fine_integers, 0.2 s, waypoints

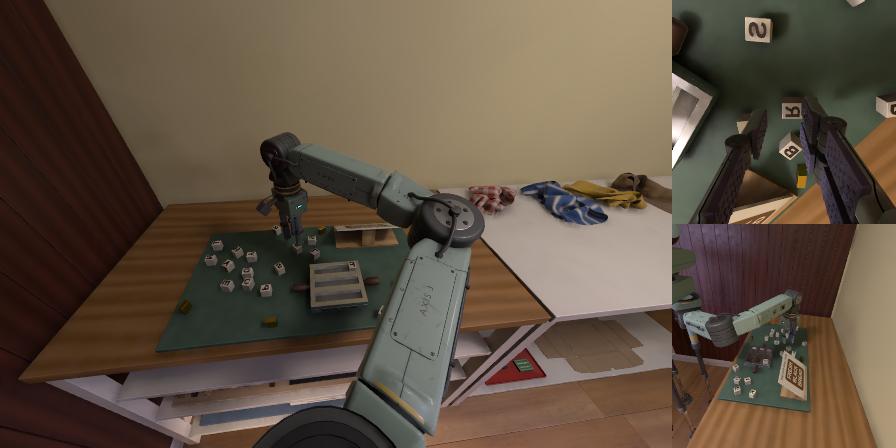R 738 52 88, 0 0 -100, 82 58 0, 31. Base. Camera 242 -10 513, 78 -9 -62, -11 -99 0
73836,5163,8757,14447,27892,-75,3116,0,0,0

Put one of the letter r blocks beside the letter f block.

74248,6121,7157,14531,27783,-5,3116,8,2,-2
